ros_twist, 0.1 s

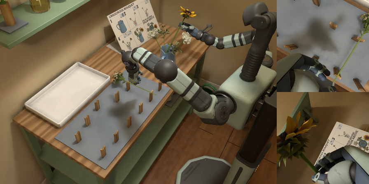R 616 -290 287, 52 76 40, 85 -50 -14, 4, tips 12 32 105, 20 48 106, 5 49 106, -9 35 53. L 523 188 228, 1 -82 -57, 1 -57 82, 20, tips 12 -23 104, 20 -55 106, 6 -56 105, -8 -34 55. Base. Camera -198 965 1184, 48 -51 -71, -73 -68 0

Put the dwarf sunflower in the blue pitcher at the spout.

right_twist: {linear: {x: 0.007, y: 0.026, z: -0.097}, angular: {x: 0.12, y: 0.00, z: 0.01}}
right_gripper: {position: 0.000}
right_thumb: {thumb_x: 0.000, thumb_y: 0.000, thumb_z: 0.000}
right_index: {index_x: 0.000, index_y: 0.000, index_z: 0.000}
right_middle: {middle_x: 0.000, middle_y: 0.000, middle_z: 0.000}
right_ring: {ring_x: 0.000, ring_y: 0.000, ring_z: 0.000}
left_twist: {linear: {x: 0.000, y: 0.000, z: 0.000}, angular: {x: 0.00, y: 0.00, z: 0.00}}
left_gripper: {position: 0.020}
left_thumb: {thumb_x: 0.000, thumb_y: 0.000, thumb_z: 0.000}
left_index: {index_x: 0.000, index_y: 0.000, index_z: 0.000}
left_middle: {middle_x: 0.000, middle_y: 0.000, middle_z: 0.000}
left_ring: {ring_x: 0.000, ring_y: 0.000, ring_z: 0.000}
cmd_vel: {linear: {x: 0.000, y: 0.000}, angular: {z: 0.00}}
